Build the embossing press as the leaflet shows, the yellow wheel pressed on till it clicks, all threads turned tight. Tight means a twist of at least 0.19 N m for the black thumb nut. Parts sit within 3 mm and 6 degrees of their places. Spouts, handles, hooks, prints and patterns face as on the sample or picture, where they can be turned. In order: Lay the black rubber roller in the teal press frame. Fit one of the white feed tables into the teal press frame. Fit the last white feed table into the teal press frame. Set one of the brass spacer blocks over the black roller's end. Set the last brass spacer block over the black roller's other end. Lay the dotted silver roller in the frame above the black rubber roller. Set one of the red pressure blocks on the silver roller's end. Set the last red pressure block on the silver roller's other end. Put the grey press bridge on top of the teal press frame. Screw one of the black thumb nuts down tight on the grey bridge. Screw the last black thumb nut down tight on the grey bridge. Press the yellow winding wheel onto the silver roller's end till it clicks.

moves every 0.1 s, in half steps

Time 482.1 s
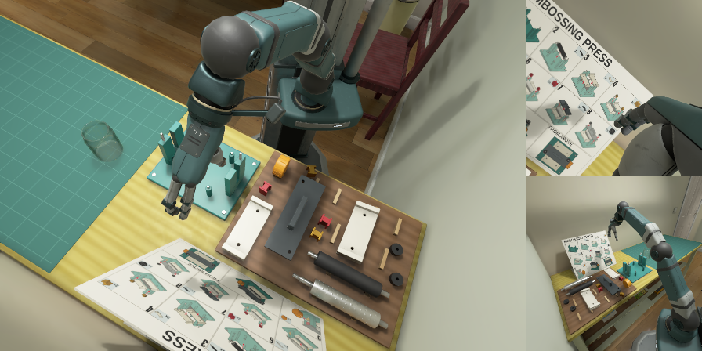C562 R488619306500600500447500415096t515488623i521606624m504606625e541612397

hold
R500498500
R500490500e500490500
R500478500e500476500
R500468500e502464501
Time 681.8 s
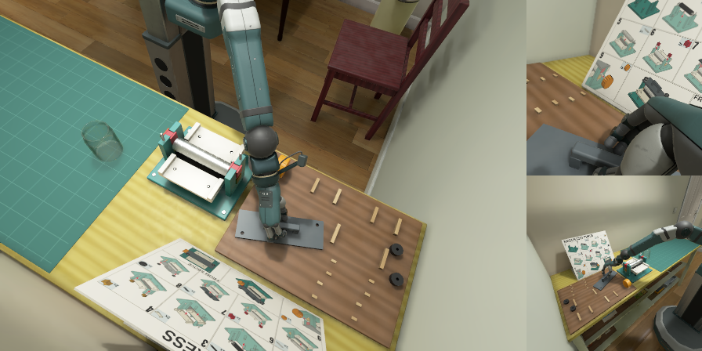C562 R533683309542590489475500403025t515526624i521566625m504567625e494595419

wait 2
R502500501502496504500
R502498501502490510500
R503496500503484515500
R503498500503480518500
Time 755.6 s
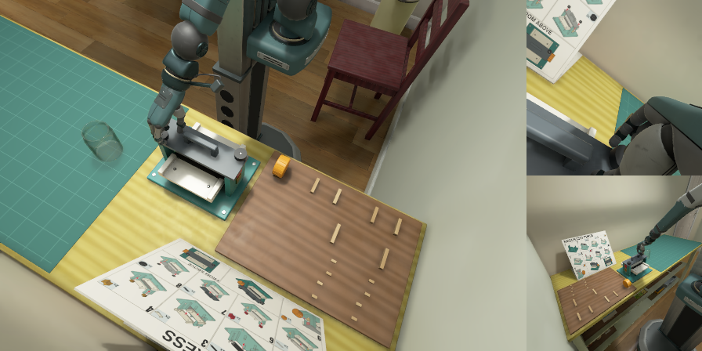C562 R460659361499600500435499424022t517522624i516574625m506544574e519547434

R457502535501514498500
R457500550501514498500
R469500552t499499500i496496500
R484500531500506500500i498488499
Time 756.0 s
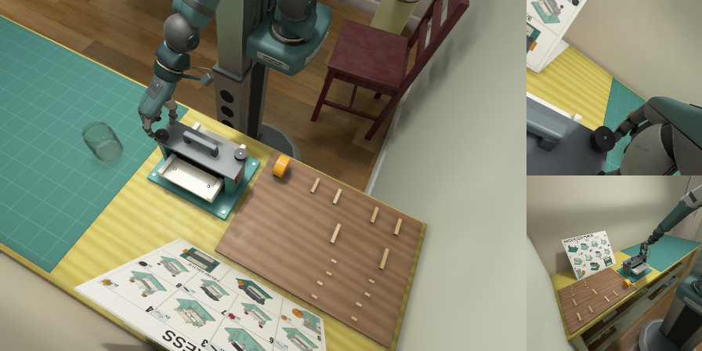C562 R453659367500600500429500429025t516521624i515577626m506544574e518547436

Ri499493500
R497502500i499499500
R497500500i500501500
R489500485
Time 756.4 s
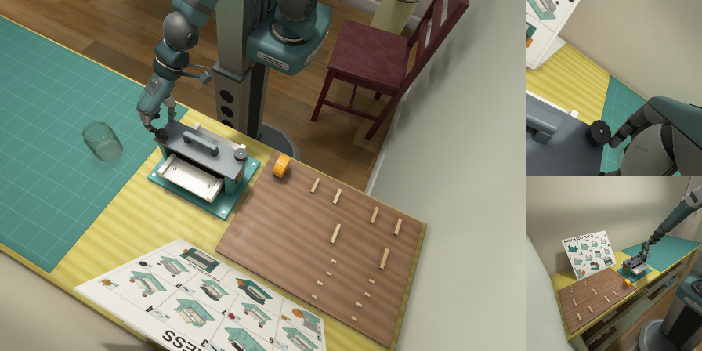C562 R453659368500600500428500430023t515521624i515572625m506544574e517547436

R480502467500498500500i500501500
R491502464500496500500
R511500472500494500500
R520498483500494500500
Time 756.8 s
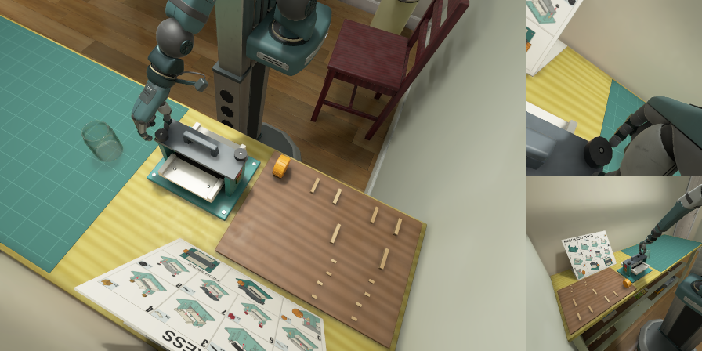C562 R452659362500600500430500428023t515521624i515573625m506544574e515549433

R516500487500496500500
R506502492500498500500
hold
R503500500
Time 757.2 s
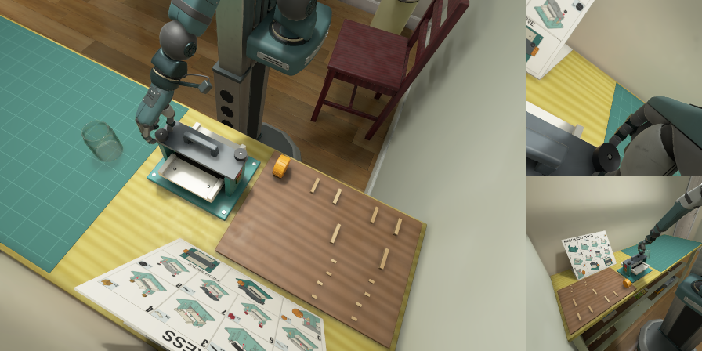C562 R453660360500600500432500427023t515521624i515573625m506544574e516549432

hold
hold
hold
Rt500505500i500495500
hold
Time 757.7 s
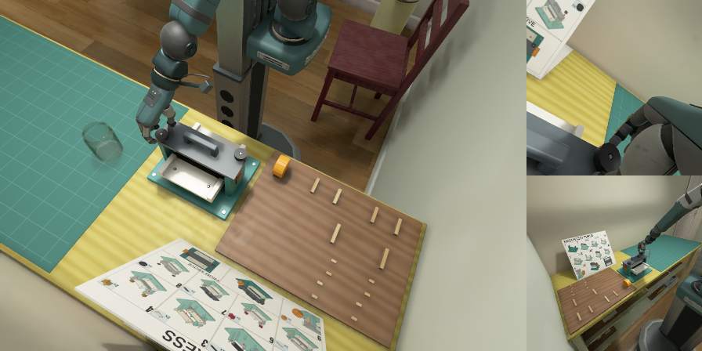C562 R454660360500600500432500427022t515521624i515572625m506544574e516549432

Rt500505500i500495500
Rt500504500i500499500
Rt500503499i501495499
Rt500509498i501490498m500500497
Rt501514496i502484496
Rt501515496m500500497
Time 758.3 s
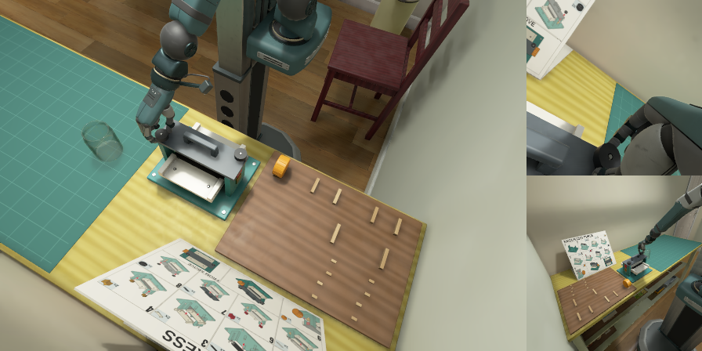C562 R454660360500600500432500427015t516526624i515568625m506544572e516549432

Rt501516496i502484495m500500497
Rm500500497
Rm500500497
Ri502484496m500500497
hold
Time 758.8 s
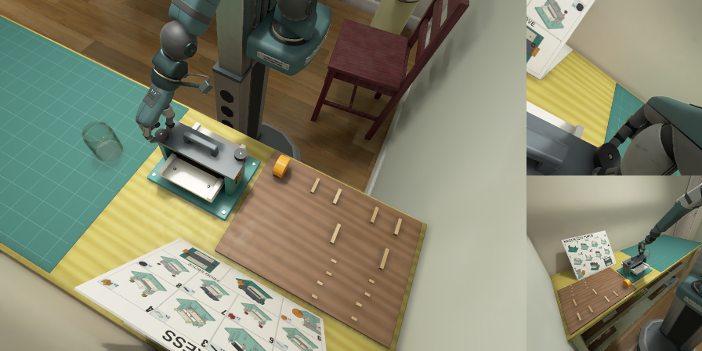C562 R454660360500600500432500427015t516526624i515568625m506544567e516549432

Rm500500497
hold
Rm500500497
hold
hold
Rt500515496m500501499
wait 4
Rt500508498i501492498m500500501
Rt500496500i500504500m500500502
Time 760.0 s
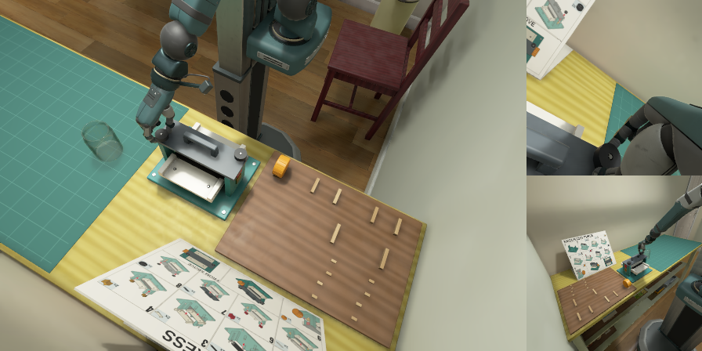C562 R454660360500600500432500427016t516526624i515568625m506545563e516549432

Rt498495500i502505500m500500503
Rt492497500i508503500m500500503
Rt486502500i514498500
Rt483507500i516493500m500500502
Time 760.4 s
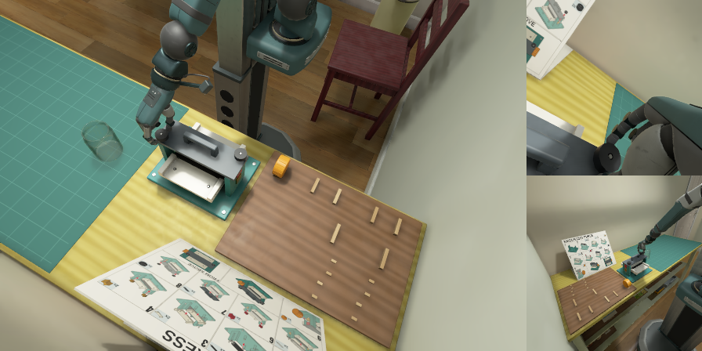C562 R454660360500600500432500427021t508522624i523572625m506545566e516549432

Rt488509500i511491500
Rt498511500i502489499m500500502
Rt508515499i494486497
Rt513517498i491484495
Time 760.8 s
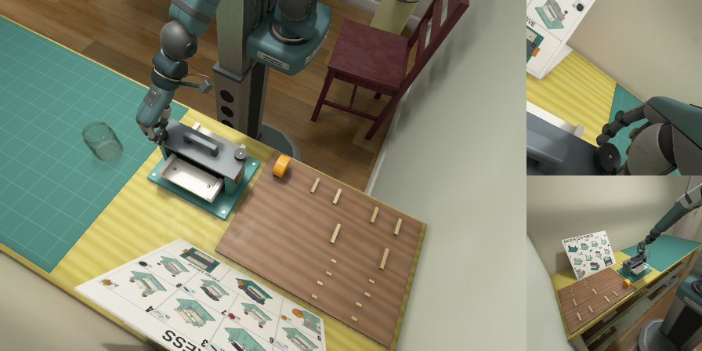C562 R454660360500600500432500427005t499532624i531561625m506545568e516549432

Rt514510499i492488496
Rt514510499
Rt515510498i493488495m500500501
Rt516511497i493488495
Rt517511497i492488495
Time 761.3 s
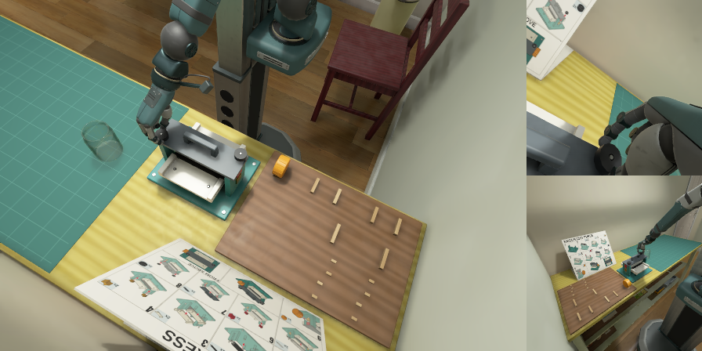C562 R454660360500600500432500427006t499532623i528562625m506545569e516549432

Rt519512497i492488495
Rt520513497i493488495
Ri494487495
Rt521515496
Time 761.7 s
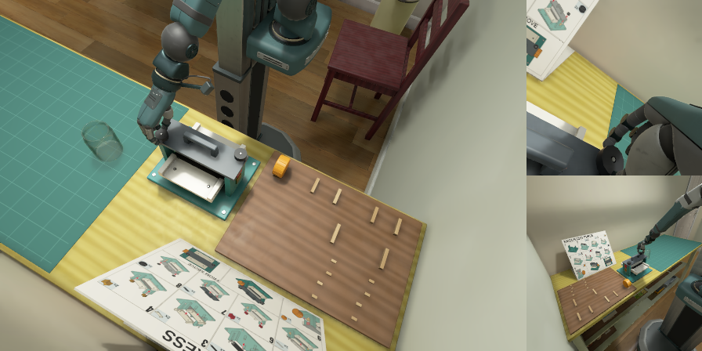C562 R454660359500600500432500426010t499529622i521564625m506545570e516549432

Rt517496501i494505500
Rt517494502i495508501
Rt516494502i497508500
Rt500498500i503504500
